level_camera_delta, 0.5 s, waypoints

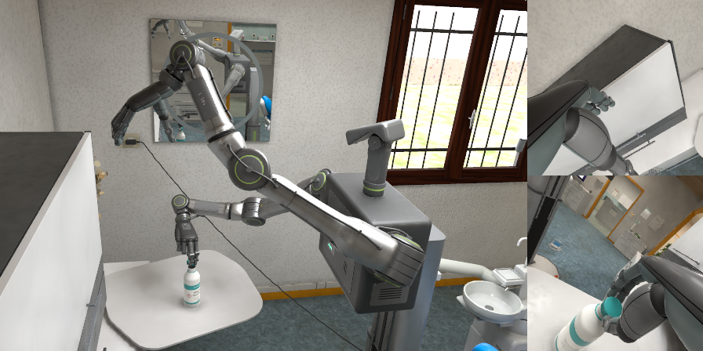R -245 1044 1595, 6 95 -30, 35 -30 -89, 29, tips 18 31 148, 28 78 149, 8 79 149, -12 51 66, -26 50 61. L -298 377 1157, 0 100 0, 98 0 19, 114, tips 18 13 147, 25 -124 148, 5 -124 149, -15 -125 145, -33 -123 122. Camera 1257, 2 38 93, 100 -5 0

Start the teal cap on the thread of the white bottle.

R504504488509500502485t501515496i499493498m500493497r500499500l500500500 L500500499500500500500
